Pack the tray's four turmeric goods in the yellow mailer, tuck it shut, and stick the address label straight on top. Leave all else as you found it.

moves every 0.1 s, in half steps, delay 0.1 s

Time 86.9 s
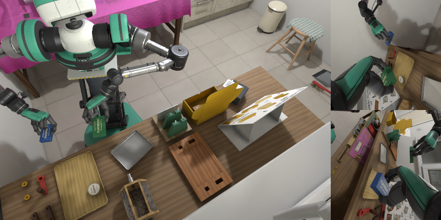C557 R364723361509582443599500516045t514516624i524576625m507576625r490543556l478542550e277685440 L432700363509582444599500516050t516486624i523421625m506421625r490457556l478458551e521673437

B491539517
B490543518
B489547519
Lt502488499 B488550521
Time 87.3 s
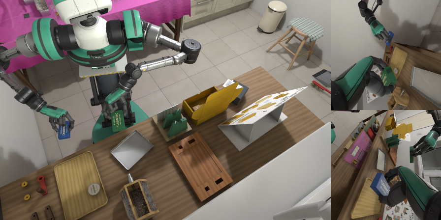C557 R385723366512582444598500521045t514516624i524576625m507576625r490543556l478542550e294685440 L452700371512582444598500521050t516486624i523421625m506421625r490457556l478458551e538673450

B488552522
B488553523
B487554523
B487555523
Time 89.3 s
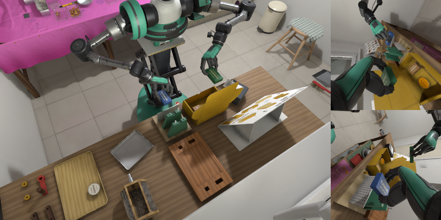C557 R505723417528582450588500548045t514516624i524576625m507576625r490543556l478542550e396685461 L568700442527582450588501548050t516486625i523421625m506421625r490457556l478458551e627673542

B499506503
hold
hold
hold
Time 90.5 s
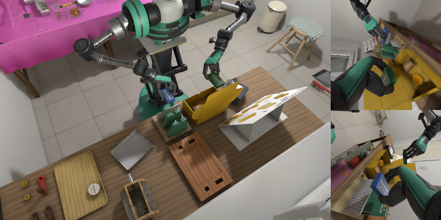C557 R508723419528582450587500549045t514516624i524576625m507576625r490543556l478542550e399686462 L573713441528582450587500549050t516486625i523421625m506421625r490457556l478458551e628678544

L512592476
L512592476
L513594478
L511592480e487528485
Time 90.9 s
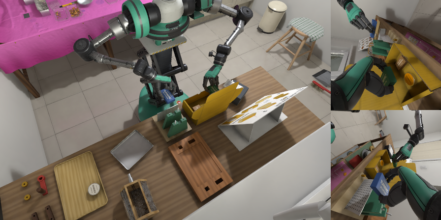C557 R508723419528582450587500549045t514516624i524576625m507576625r490543556l478542550e399686462 L576733436528582450587500549050t515486624i523421625m507421626r490457556l478458551e626685542

L510582483
L507570488
L503556495
L501540498
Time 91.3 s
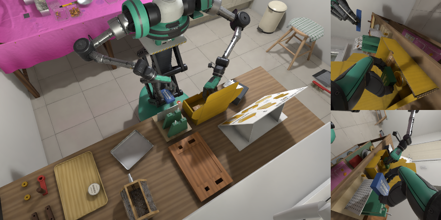C557 R508723419528582450587500549045t514516624i524576625m507576625r490543556l478542550e399685462 L578752432528582450587500549050t515486624i523421625m507421626r490457556l478458551e623691539

L500528500
L501520502
L501510502
L500504500t501491499i500504500m500505499
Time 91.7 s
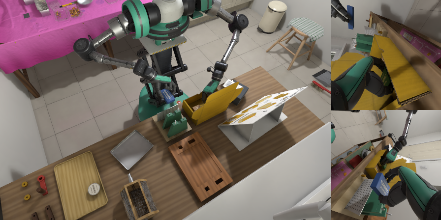C557 R508723419528582450587500549045t514516624i524576625m507576625r490543556l478542550e399685462 L579759432528582450587500549050t515486624i523421625m507421626r490457556l478458551e622694538

Lt500497500i500501500m500502500
Lt500501500i500499500m500499500
Rt500511498 Lt500501500i500498500m500498500
Lt500501500i500498500m500498500
Lt500502500i500497500m500497500
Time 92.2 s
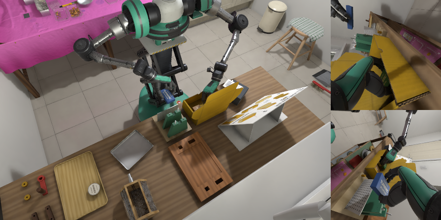C557 R508723419528582450587500549045t514516624i524576625m507576625r490543556l478542550e399685462 L578759432528582450587500549053t515488624i523419625m507420626r490457556l478458551e622695538

Lt500506500i500495500m500494500r500501501l500501501
Lt500506500i500494500m500493500r500501502
Lm500495500r500502506l501502505
Lm500498500r500501504l501501503
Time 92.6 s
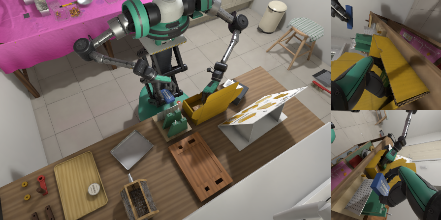C557 R508723419528582450587500549045t513516624i524576625m507576625r490543556l478542550e399685462 L579759432528582450587500549063t515492624i523414625m507414626r490458557l478459551e622695538

Ll501501506
Lr500502503
Lr500502503l500501504
Lr500501503l500500502
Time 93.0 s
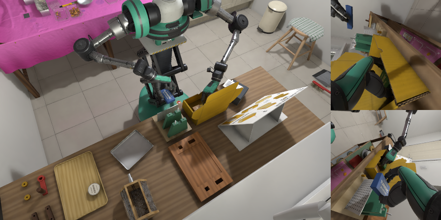C557 R508723419528582450587500549045t513516624i524576625m507576625r490543556l478542550e399685462 L579759432528582450587500549067t515494624i523412625m507412626r490459562l479460557e622695538

Lr500500502
R502500501 L501496502l501500501
R519506507 L499480502r500499501
R537514515e519506472 L497458503r500499501
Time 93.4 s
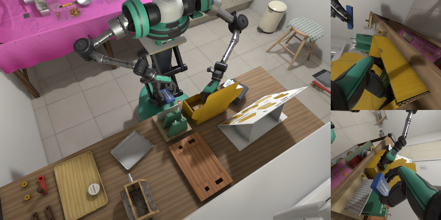C557 R509723419528582450587500549045t513516624i524576625m507576625r490543556l478542550e399685462 L579759432528582450587500549067t515494624i523412625m507412626r490461565l479461560e622695538

R562522520500502500500e544566473 L496432507
R585528528e572610476 L495414514500502500500t500497500i500504500m500503500
R597530527 L505406517502512499500t500491500i500509500m500508500
R598532518 L515408519503524497500t500488500i500513500m500512500
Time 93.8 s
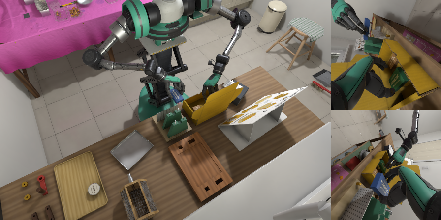C557 R524729424528582450587500549045t513516624i524576625m507576625r490543556l478542550e408697456 L578743434527582449588500547064t515493624i523414625m507413626r490460566l479461560e625689541

R601530505 L523410516503530495500t500499500i500501500m500501499
R602528495 L529416515503532495500t501495500i500502500m500502499r500500499l500500499
R600528485t502512499 L532422512503534497500t500499500i500502500m500503500r500500501
R592526479 L537426506501536498500t500496500i500505500m500505500
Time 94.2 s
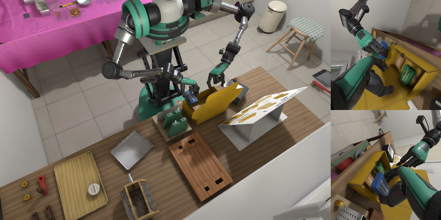C557 R546735424528582450587500549045t513516624i524576625m507576625r490543556l478542550e431714452 L583724438519582446596496527051t515486624i523421625m507419625r490460565l479461559e628679545

R571522480 L545436498499536498500t500496500i500504500m500504500r500500501
R550516484 L553446489496536499500i500501500m500501500
R525508491 L563460481492534502500t500492499i500503500m500503500r500500498l500500499
L571472472491534505500t500499500i500501500m500501500r500500499l500500501
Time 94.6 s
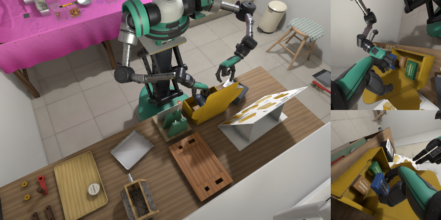C557 R560739421528582450587500549045t514516624i524576625m507576625r490543556l478542550e447718449 L592711437505581441600495501042t515481624i523425625m507424625r490460566l479461559e629676544

L577486464489532507500t500496500i500503500m500503500l501500500e491506453
L578496458489528507500t500503500i500499500m499500500r500500501l500500501e487504439
L567502463491522507500t500502500m499500500e484504442
L547502475493516504500m500499500
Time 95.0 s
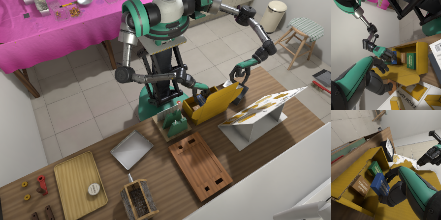C557 R560739421528582450587500549045t514516624i524576625m507576625r490543556l478542550e448718449 L608709429486576437598500479037t515479624i523427625m506426625r490460566l479461559e627677534

L524500489
L508498498498502499500
L500498500
hold
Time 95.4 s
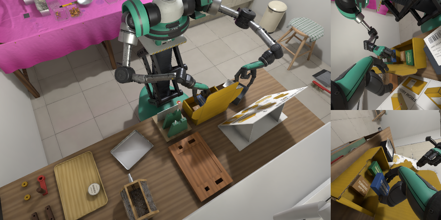C557 R560739421528582450587500549045t514516624i524576625m507576625r490543556l478542550e448718449 L612709427482574435596500473040t515480624i523426625m506426625r490460566l478461560e625678528

R500502500
R495516504
R491534507
R494552502
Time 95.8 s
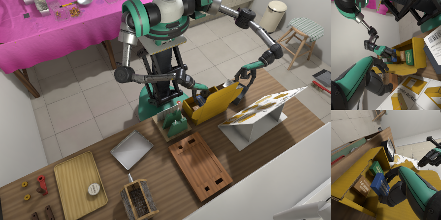C557 R560742421528582450587500549045t514516624i524576625m507576625r490543555l478542550e447719450 L612709427482574435596500473040t515480624i523426625m506426625r490460566l478461560e625678528

R500564494
R503560495
R503546497
R502532499
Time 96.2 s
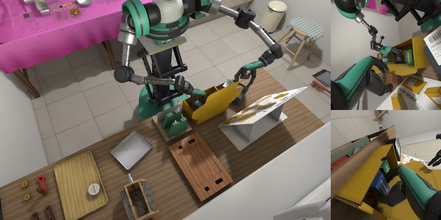C557 R560754421528582450587500549045t514516624i524576625m507576625r490543556l478542550e446721453 L612709427482574435596500473040t515480624i523426625m506426625r490460566l478461560e625678528

R500522500
R498510501
R498504501t500509499i500496499m500495498
Rt500503500i500499500m500498500
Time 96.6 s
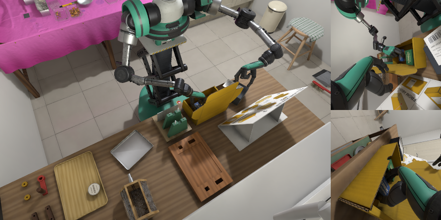C557 R560758420528582450587500549045t514516624i524576625m507576625r490543556l478542550e446722454 L612709427482574435596500473040t515480624i523426625m506426625r490460566l478461560e625678528

Rt500499500i500501500m500501500
R500500500t500499500i500501500m500502500
Rt500498500i500502500m500502500
Rt501498500i500503500m500502500
Rt501495500i500506500m500506500r500499501l500499501
Rt501495500i500507500m500507500r500499502l501497503
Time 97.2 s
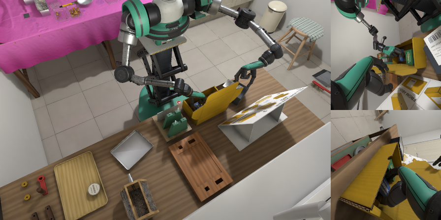C557 R560758420528582450587500549051t514513624i524579625m507579625r490543556l478542550e446722454 L612709427482574435596500473040t515480624i523426625m506426625r490460566l478461560e625678528

Rr500498506l500499504
Rr500499504l501499503
Rr500498507l501500506
hold
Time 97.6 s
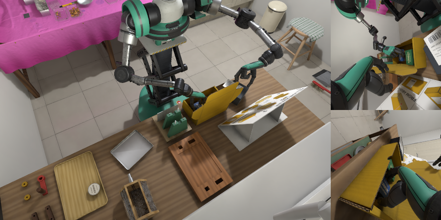C557 R560758420528582450587500549062t514509624i524585625m507585625r490541561l478540554e446722454 L612709427482574435596500473040t515480624i523426625m506426625r490460566l478461560e625678528

Rr500499504
Rr500500502l500500502
hold
R500496500
R501476502
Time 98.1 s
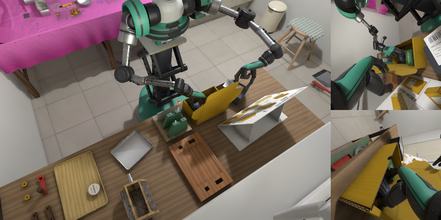C557 R560758420528582450587500549062t514508624i524585625m507585625r490540566l479539560e446722454 L612709427482574435596500473040t515480624i523426625m506426625r490460566l478461560e625678528

R499450502500498500500t500503500i500497500m500497500e500496494
R491422507500496500500t500509500i500491500m500492500
R481406507500492500500t501502500i499499500m500499500
R466406489500482500500t501507500i499497500m500497500r500500499l500500499
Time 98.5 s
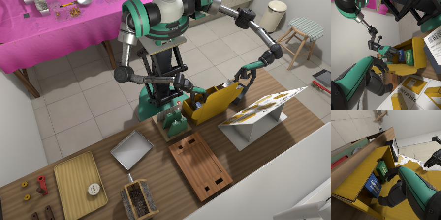C557 R559746421529582450586500551052t515513624i524580625m507581625r490540566l479539560e446720452 L612709427482574435596500473040t515480624i523426625m506426625r490460566l478461560e625678528

R454416467500470500500t500503500i500496500m500496500r499500500l500499500
R447424452500464500500t500504500i500495500
R446430448500462500500t500503500i500495500m500495500r500500501
R450430447499462498500t500503500i500499500m500499500
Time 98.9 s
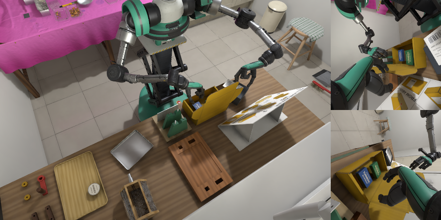C557 R549728415540581457573500568045t515517624i524577625m507577625r490540566l478539560e440711444 L612709427482574435596500473040t515480624i523426625m506426625r490460566l478461560e625678528

R454432446499462498500t500508499i500497499m500497499r500501498l501501498
R460438445499462498500t500499500i500499500m500499500r500501500l500501500
R470444444497462497500t500503500i500497500m500497500r500500499l500501499
R493454444496462493500t500497500i500500501m500500501r500500501l500500501
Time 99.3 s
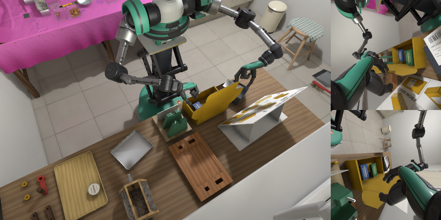C557 R540714404552580470551500586039t515521624i524574625m507575625r490541565l479539559e440703438 L612709427482574435596500473040t515480624i523426625m506426625r490460566l478461560e625678528

R516468444495464491500t500499500
R528482453497472490500i500501500m500501500r500500501
R528492467498480492500
R518498483496490495500
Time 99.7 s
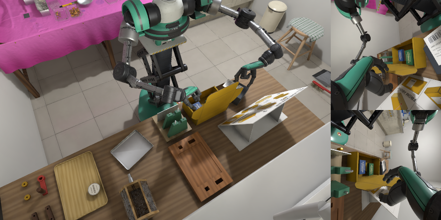C557 R544708393563575482529499596040t515520624i524574626m507574626r490541566l479539560e452697432 L612709427482574435596500473040t515480624i523426625m506426625r490460566l478461560e625678528

hold
hold
hold
R501516498500502500500 L498514501500502500500
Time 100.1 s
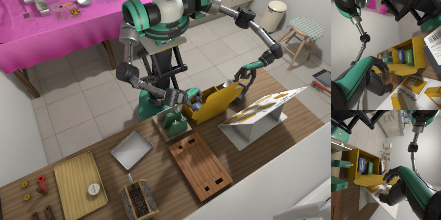C557 R546708392565574482526500597040t515520624i524574625m507575625r490541566l479539560e456695431 L612709427482574435596500473040t515480624i523426625m506426625r490460566l478461560e625678528

R503534495500504500500 L496532499
R503548497 L496544499500502500500
R499552498501502502500 L498548501
R500548500 L498546501
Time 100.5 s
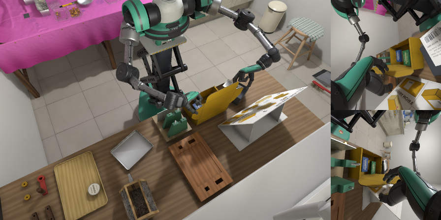C557 R546716391564574481528500596040t515520624i524574625m507575625r490541566l479539560e456698432 L611716426481574436596500472040t515480624i523426625m506426625r490460566l478461560e624680528

R500538500 L498538501
R500522500 L500522500
hold
hold
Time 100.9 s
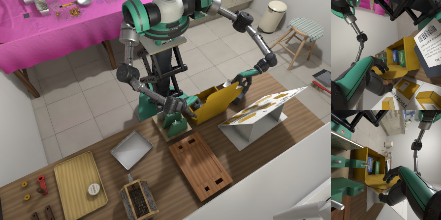C557 R546723391564575481528500596040t515520624i524574625m507575625r490541566l479539560e456701434 L611723426481574435596500472040t515480624i523426625m506426625r490460566l478461560e623683528

Rt500502500i500497500m500497500 Lt500497500i500502500m500502500
Rt500505500i500495500m500495500 Lt500495500i500505500m500505500
Ri500495500m500495500
Rt500504500i500495500m500495500 Lt500496500i500505500m500505500
Rt500503500i500495500m500495500 Lt500497500i500505500m500505500
Rt500503500i500495500m500494500 Lt500497500i500505500m500505500
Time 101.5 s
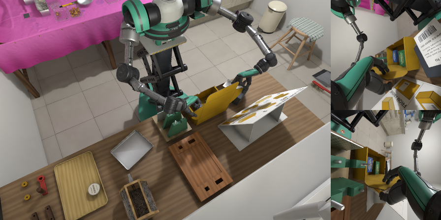C557 R546723391564575481528500596030t515524624i524569625m507569625r490541566l479539560e456701434 L611723426481574436596500472030t515476624i523431625m506431625r490460566l478461560e623683527

Rt500503500i500495500m500494500 Lt500496500i500505500m500505500
Rt500503500i500495500m500494500 Lt500496500i500505500m500505500
Rt500504500i500495500m500500499 Lt500496500i500505500m500505500
Rt500499500i500495500 Lt500501500i500505500m500500499
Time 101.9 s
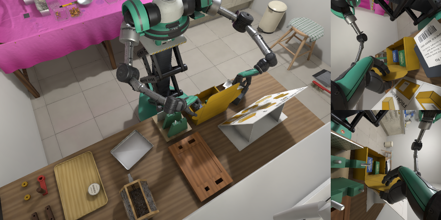C557 R546723391564575481528500596021t515527624i524563626m507564626r490541566l479539560e456701434 L611722427481574436596500472021t515472624i523437625m506436626r490460566l478461560e623683527

Ri500494500 Li500505500m500499499
Ri500494500 Li500505500
Ri500494499 Li500505500
Rt500501500 Li500505500
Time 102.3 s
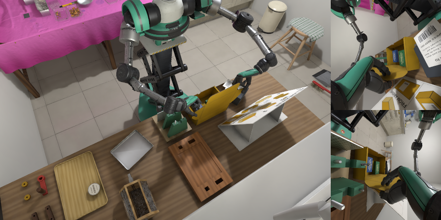C557 R546723391564575481528500596019t515527624i524556626m507565625r490541566l479539560e456701434 L611723426481574436596500472018t515473624i524443626m506436625r490460566l478461560e623683527

Rt500507499i499498499m499498500r500500499l500500499 Lt500499500i500503500
Rt500503500i500499500m500499500r500499500l501500500 Lt500493499i499502499m500503500r500500499l501500499
Rt500505500i500498500m500496500 Lt500497500i500503499m500501500r500499500l501500500
Rt500502500i500501500m500499500 Lt500499500i500501500m500499500
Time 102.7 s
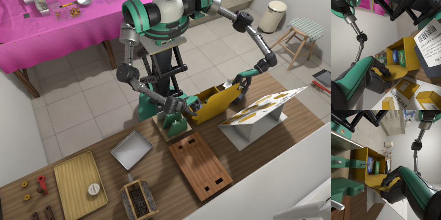C557 R546723391564575481528500596013t515530624i523552625m506564625r490540566l479539559e456701434 L611723426481574436596500472015t515472624i523447625m506436625r490460566l478461560e623683527

Rt501508498i499498499m500497499r500501498l500500498 Lt501496499i500503499m500502499
R500500500t501511497i499497499m499495498r500500497 Lt501490497i499505498m500504498r500500497l500500497
Ri499496499r500500497l500500497 Lt501493498i499504498m500503499
Ri499495498m499493497r500500497l501500497 Lt500496499i499503499
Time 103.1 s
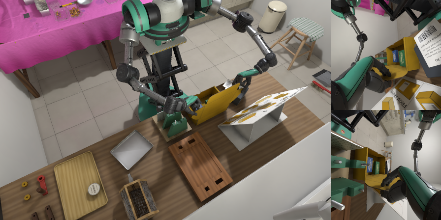C557 R546723391564575481528500596009t516534623i523551625m506563625r490540564l479539558e456701434 L611722427481574436596500472010t515468623i524449625m507437624r490459565l479461559e623683527

Rt500507498i499494497r500500497 Li499504499r500500497l501500498
R500500500500502500500t501509497i499494497m500493497r500500497l501501498 L499500502t500496499i499505498m499502499l501499498
R499500502i499495498m500494498r500500497l500500498 L499500502500498500500r500500497l501499498
R499498504500504500500l500500498 L499500502500496500500t501497500i499504499m500501500r500500497l500500498
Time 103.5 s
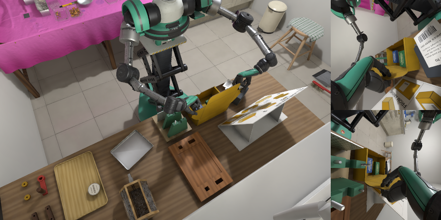C557 R546723391564575481528500596005t515535623i523549624m506561624r490540561l479540555e456701434 L611723427481574436596500472007t515466623i524449625m506439624r490460561l479461556e623683528

R499498504500506500500t501508498r500501497l500500498 L497500503500494500500t501498500l500500498
R499500504498506499500 L495500504500494500500t501496500m500502500r500499497l500500498
R497500505498506499500 L495500505500494500500t501494498i499504498l500499498
R498498507500506500500t501509497i498494498r499501499l500501499 L495500505500494500500t501495499m500501500
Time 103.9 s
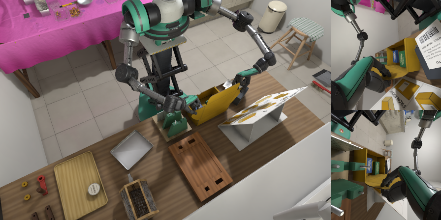C557 R546723392563574479531500595005t515535623i523549624m506561624r491540558l479540553e454702434 L611723427483574435597500475007t515467624i524450625m506439624r491459559l479460553e624684530

R500498506500506500500 L497500503500494500500t501494498m500502499r499499499e505492511
R499498504500506500500 L497500503500494500500t501495499r499499499l500499499
R499498504500506500500r500501499l500501499 Lt501494499i498504499m500503499
L497500503500498500500t501493498i498505498r500499499
